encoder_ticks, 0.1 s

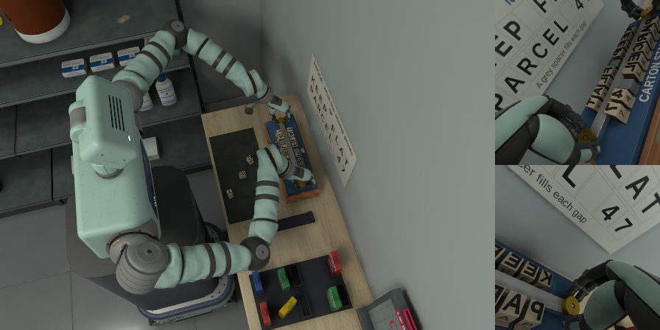R joints 62 14 -60 81 55 -119 130, 541 -2 87, 6 -3 -100, 92 -40 7, 22, tips 7 21 104, 20 54 105, 5 57 105. L joints 67 71 -83 99 65 -34 48, 544 263 87, 6 -3 -100, -91 41 -6, 21, tips 21 -22 104, 19 -58 106, 4 -52 104. Torso joints 281. Base. Camera 277 -512 1321, 7 45 -89, 97 -24 -4
2757,2207,1367,2971,2674,699,3525,22,7,21,104,20,54,105,5,57,105,2810,2851,1103,3172,2785,1666,2597,21,21,-22,104,19,-58,106,4,-52,104,281,0,0,2048

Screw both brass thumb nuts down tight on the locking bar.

2767,2296,1321,3048,2641,896,3313,34,12,15,104,20,61,105,5,62,105,2763,2823,1174,3225,2647,1449,2967,35,15,-15,104,19,-63,105,5,-64,105,280,0,0,2048
